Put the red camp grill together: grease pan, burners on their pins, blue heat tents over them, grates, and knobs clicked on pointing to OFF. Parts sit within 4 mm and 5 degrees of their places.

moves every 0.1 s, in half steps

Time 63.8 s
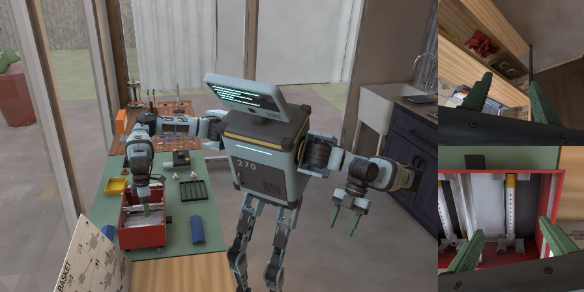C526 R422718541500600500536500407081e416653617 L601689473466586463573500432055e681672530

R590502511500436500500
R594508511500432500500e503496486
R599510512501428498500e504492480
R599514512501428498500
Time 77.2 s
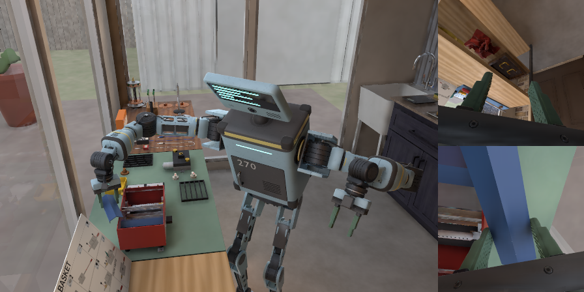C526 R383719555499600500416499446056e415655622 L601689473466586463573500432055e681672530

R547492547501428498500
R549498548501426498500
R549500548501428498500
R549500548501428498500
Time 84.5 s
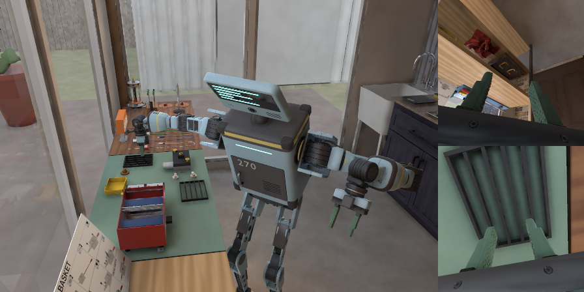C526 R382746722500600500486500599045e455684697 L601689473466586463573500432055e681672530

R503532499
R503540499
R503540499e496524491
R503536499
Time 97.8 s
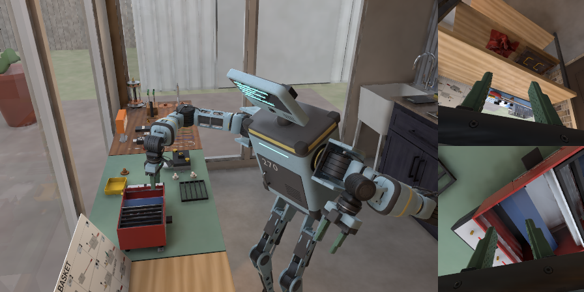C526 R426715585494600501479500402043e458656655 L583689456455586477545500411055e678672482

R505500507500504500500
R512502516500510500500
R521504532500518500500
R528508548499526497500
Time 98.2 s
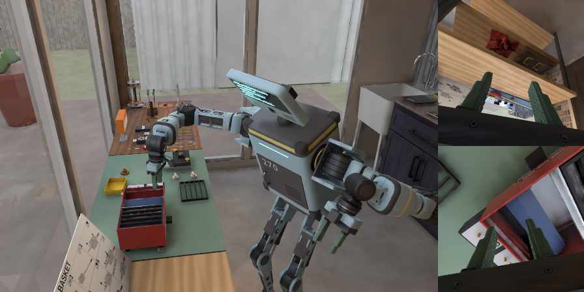C526 R429716588494600501472500404043e459657659 L583689456455586477545500411055e678672482

R539510565499536497500
R547510576499544497500
R548510582499546497500
R550512583499546497500
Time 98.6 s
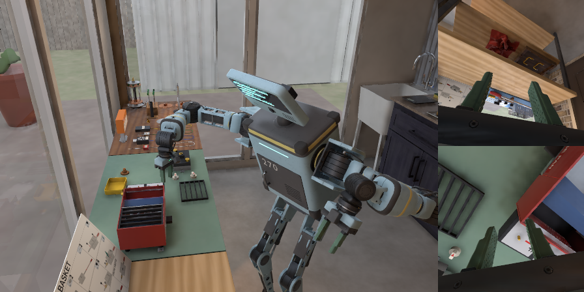C526 R438718604496600502444499417043e465659676 L583689456455586477545500411055e678672482

R554520585499548497500
R554528587497552496500
R553534587497550496500
R551538581499548497500
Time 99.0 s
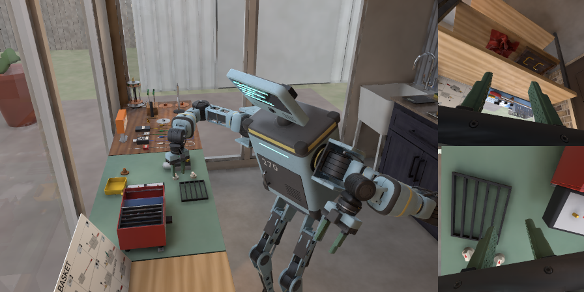C526 R449723621498600501420499441043e478664695 L583689456455586477545500411055e678672482

R549542580499546497500
R547544576498544499500e579516560
R539550565498538499500e569516550
R531554552498528499500e552514534
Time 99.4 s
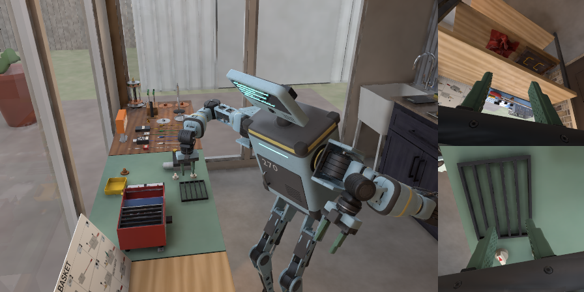C526 R459733638499600500404499471043e494667708 L583689456455586477545500411055e678673482

R521552532500518500500 Le503498502
R512546516500510500500
R505534507e499502502
R501524503e497506501
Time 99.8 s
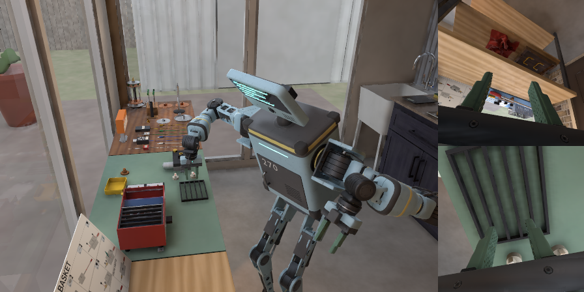C526 R463744645500600500401500483043e498668710 L583689456455586477545500411055e678672482

Re497502501
R500502500
hold
hold
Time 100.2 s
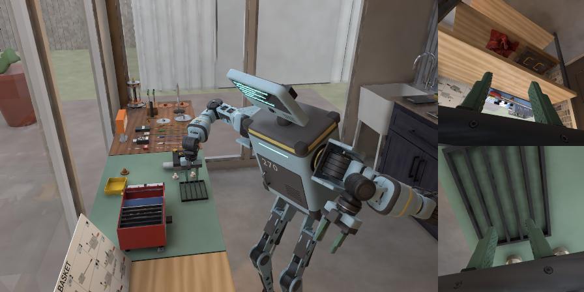C526 R463746645500600500401500483043e498668710 L583689456455586477545500411055e678672482

R500508500500502500500
R500518500
R502532501
R503540499
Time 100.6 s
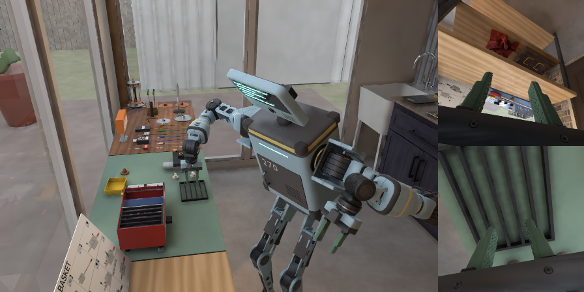C526 R464751645500600500401500484043e496668709 L583689456455586477545500411055e678672482

R503542499
R503536499
R500524500
R500512500499500497500
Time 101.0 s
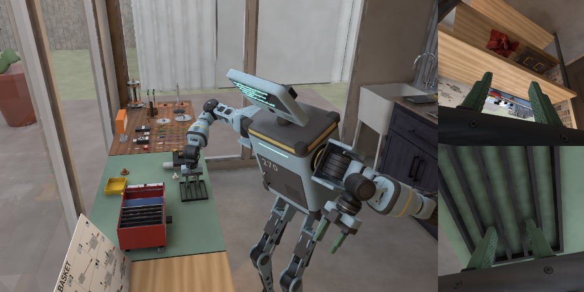C526 R464757645500600500401500484043e493668707 L583689456455586477545500411055e678672482

R500506500
hold
hold
hold
R500500500500500500460
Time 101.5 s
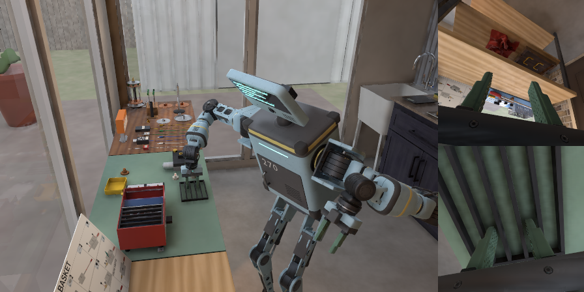C526 R464758645501600500401501484043e492668707 L583689456455586477545500411055e678672482

R500500500500500500460
R500500500500500500460
hold
R500492500
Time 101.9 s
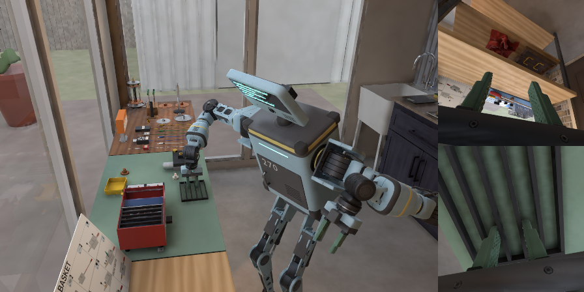C526 R464758645501600500401501484033e492668707 L583689456455586477545500411055e678672482

R500478500
R498450499499500502500
R499420497499500502500e533502523
R494398490499496502500e526506515
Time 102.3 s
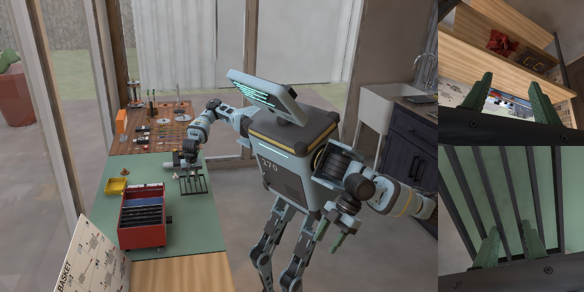C526 R464746645500600501401500484033e496668709 L583689457455586477545500411055e678672482

R484392480500488500500e502504501
R468400466498478499500
R457414451498468499500
R447428439500462500500
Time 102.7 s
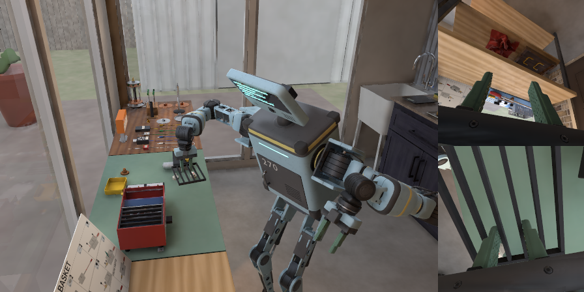C526 R456725636501600501407501464033e492667706 L583689457455586477545500411055e678672482

R442444431499458502500
R440464427499456502500
R436480426498452499500
R434492425498452499500
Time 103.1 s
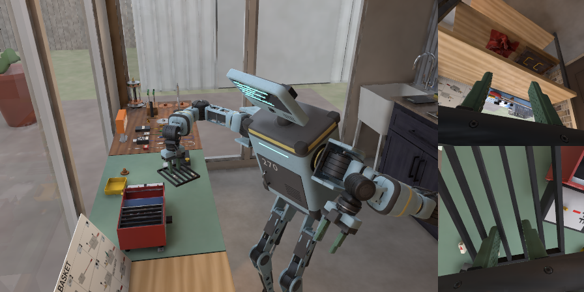C526 R442719620501600501425502434033e476663692 L583689457455586477545500411055e678672482

R433496424499452502500e442480420
R434496422499450502500e448480416
R434494422498450499500e453488412
R434496422498450499500e460492411
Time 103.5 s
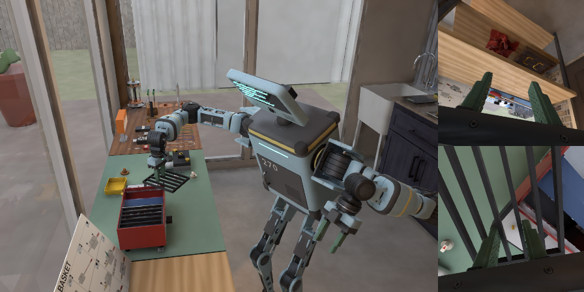C526 R427719603501600501456502410033e464659673 L583689456455586477545500411055e678672482

R434498425500450500500e467490408
R434494425499452502500
R433494424500452500500
R437496428500454500500
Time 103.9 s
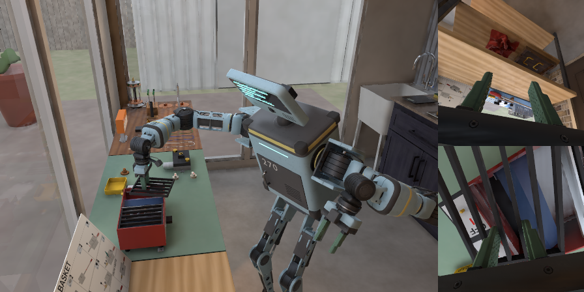C526 R414719588501600502488502401033e457658651 L583689457455586477545500411055e678672482

R445498438500460500500
R457500453500468500500
R473500471500480500500
R487498486500490500500
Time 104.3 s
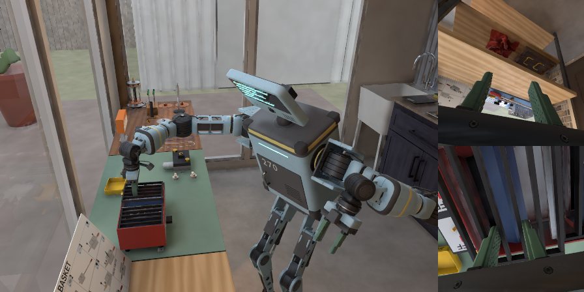C526 R405720577500600501512501401033e456660633 L583689456455586477545500411055e678672482

hold
hold
hold
hold
R500498500
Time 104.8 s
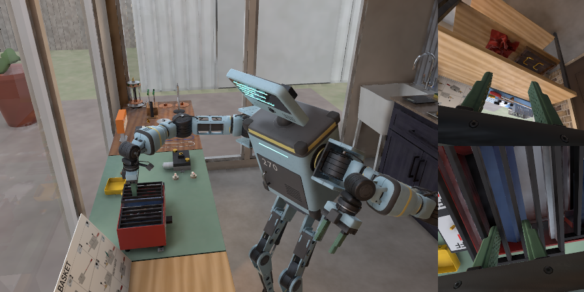C526 R404720576500600501514501401033e456660632 L583689456455586477545500411055e678672482

R502502501
R502506501
R502508501499500497500
R502512501
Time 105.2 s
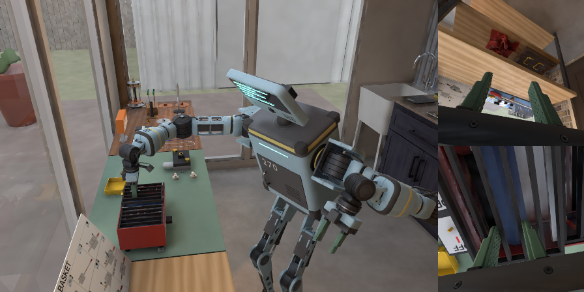C526 R404722577501600501514501401033e456661632 L583689456455586477545500411055e678672482

R503516502
R503516502
R502514501
R500508500
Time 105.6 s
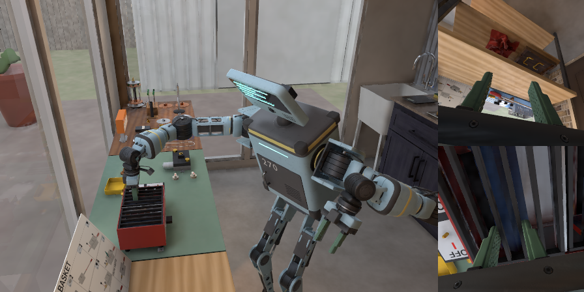C526 R404727577501600501514501401033e456663633 L583689456455586477545500411055e678672482

R501504498
R503500499
hold
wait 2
R500502500499500502510
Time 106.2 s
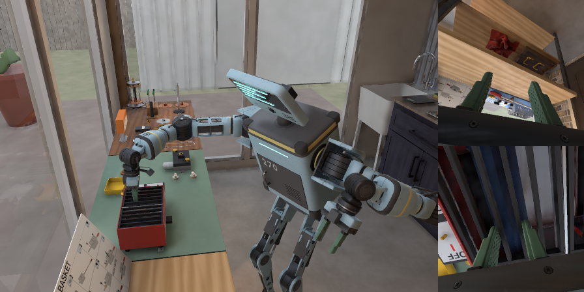C526 R405727577501600501514501401033e456664632 L583689456455586477545500411055e678672482

hold
hold
hold
R499492502
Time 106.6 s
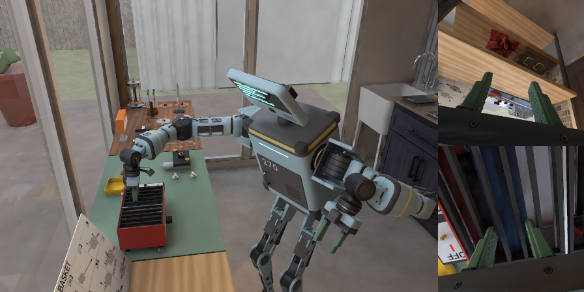C526 R405728577501600501514501401043e456664632 L583689456455586477545500411055e678672482

R499478502
R503466506500504500500
R510458515500506500500
R521458532500512500492
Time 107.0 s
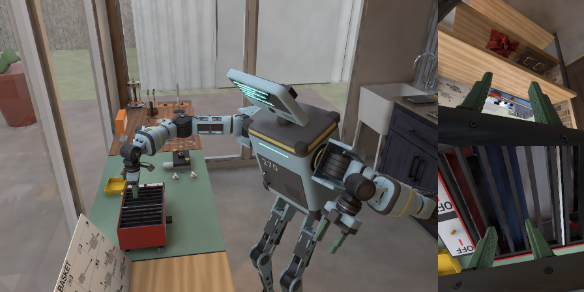C526 R406721578500600501511501401043e456661635 L583689456455586477545500411055e678672482

R533468552500520500500
R541484571500526500500e509482594
R547498581500530500500
R553504587499532497500
